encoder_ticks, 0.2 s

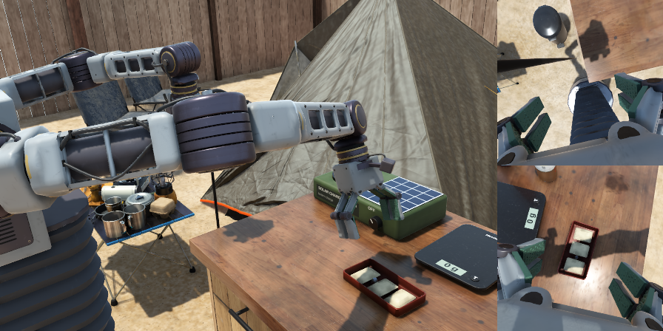R joints 107 46 -122 73 -93 86 -61, 670 -467 132, -3 -39 -92, -100 7 1, 112. L joints 93 23 -83 98 -86 98 -104, 508 -15 229, 0 0 -100, 0 -100 0, 112. Torso joints 370. Camera -7 -1035 652, 51 77 -39, 81 -58 -7
3262,2568,660,2877,987,3024,1357,112,3111,2306,1101,3169,1071,3158,867,112,370

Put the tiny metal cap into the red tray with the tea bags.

done
